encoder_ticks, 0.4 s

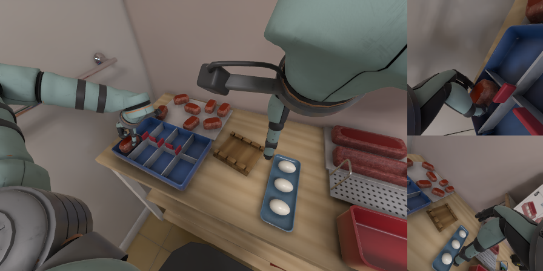R joints 142 45 -83 121 -113 100 -105, 342 23 302, 0 0 -100, 100 0 0, 81, tips 13 -10 103, 18 89 104, 3 90 105. L joints 105 95 -122 119 -144 111 -90, 348 480 52, -28 2 -96, -6 -100 0, 21, tips 13 -16 104, 13 -62 105, 5 -37 55. Torso joints 238. Base. Head 26 41. Camera 136 39 491, 59 33 -74, 43 -90 -6
3658,2555,1103,3424,767,3191,858,81,13,-10,103,18,89,104,3,90,105,3243,3128,659,3406,408,3312,1028,21,13,-16,104,13,-62,105,5,-37,55,238,0,0,2048,2343,2514

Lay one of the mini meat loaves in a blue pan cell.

3659,2556,1103,3425,767,3191,858,81,13,-10,103,18,89,104,3,90,105,3201,3107,663,3398,412,3271,1072,6,14,-23,103,13,-57,104,5,-38,54,238,0,0,2048,2343,2514
